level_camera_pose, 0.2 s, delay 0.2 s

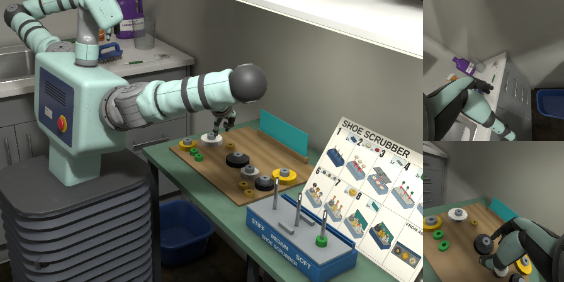R 49 702 1473, -20 96 20, 71 1 70, 24, tips 12 14 104, 13 64 105, 5 36 62. L -370 519 1931, 0 100 0, -19 0 -98, 81, tips 13 10 103, 18 -89 104, 3 -90 105. Base. Camera 862, 1 45 89, 100 -2 0
R512676618480596520571501570024t500500500i500500500m500500500 L408630733500600500481500402081t500500500i500500500m500500500 B500500500

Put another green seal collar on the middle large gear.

R497694633477596519566501575024
